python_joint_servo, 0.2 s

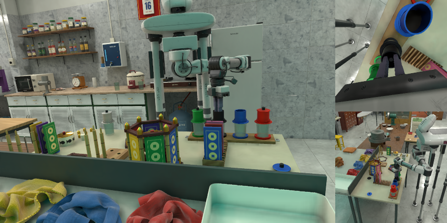R joints -99 89 86 140 87 93 23, 514 153 145, 0 0 -100, 90 45 0, 16. Torso joints 647. Base. Camera 1581 -62 416, -97 -3 -24, -1 100 -8
arm.servo_j([-1.725, 1.560, 1.494, 2.438, 1.521, 1.627, 0.395])
arm.gripper.move(0.016)
torso.move(0.647)
base.move(0.000, 0.000, 0.000)

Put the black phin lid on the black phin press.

arm.servo_j([-1.724, 1.572, 1.468, 2.437, 1.494, 1.636, 0.394])
arm.gripper.move(0.015)
